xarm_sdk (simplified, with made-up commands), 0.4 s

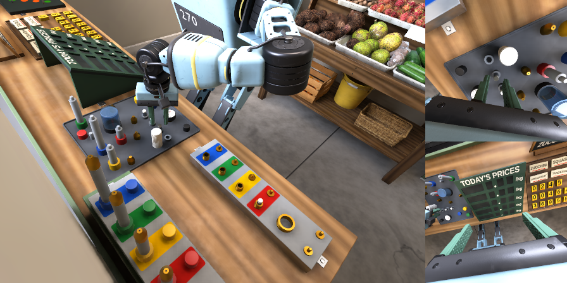R 438 -193 374, 0 0 -100, 0 -100 0, 110. L 435 209 54, 0 0 -100, 81 -59 0, 28. Base. Camera 739 676 575, -53 -43 -73, -72 68 12
right.set_servo_cartesian([438.3, -192.9, 373.9, -179.9, -0.2, 0.0])
right.set_gripper_position(850)
left.set_servo_cartesian([435.0, 208.9, 53.9, -180.0, -0.1, 54.0])
left.set_gripper_position(217)
base.move(0.0, 0.0, 0.0)

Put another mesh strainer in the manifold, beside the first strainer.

left.set_servo_cartesian([435.0, 208.9, 35.7, -180.0, -0.2, 53.9])
base.move(-0.2, 0.1, 0.0)
